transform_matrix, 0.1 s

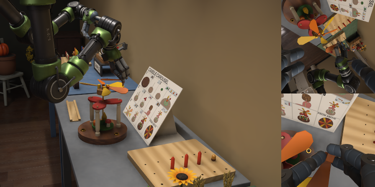R 475 -207 308, 29 -31 -90, -18 -95 27, 3, tips 0 -11 145, 12 7 144, -12 11 146. L 623 129 449, -31 -72 -62, 49 -68 55, 70, tips 0 44 145, 12 -43 146, -12 -43 146. Base. Camera -493 -1123 685, 73 61 -32, 65 -76 3
right matrix: 0.938 -0.182 0.294 0.475 -0.087 -0.946 -0.311 -0.207 0.335 0.266 -0.904 0.308; gripper: 0.003; thumb: 0.000 -0.011 0.145; index: 0.012 0.007 0.144; middle: -0.012 0.011 0.146
left matrix: 0.813 0.492 -0.311 0.623 0.133 -0.677 -0.724 0.129 -0.567 0.547 -0.616 0.449; gripper: 0.070; thumb: 0.000 0.044 0.145; index: 0.012 -0.043 0.146; middle: -0.012 -0.043 0.146
base: 0.000 0.000 0.000

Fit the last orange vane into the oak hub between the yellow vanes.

right matrix: 0.937 0.009 0.349 0.471 0.101 -0.964 -0.247 -0.163 0.334 0.267 -0.904 0.314; gripper: 0.000; thumb: 0.000 -0.006 0.143; index: 0.012 0.006 0.144; middle: -0.012 0.003 0.143
left thumb: 0.000 0.045 0.145
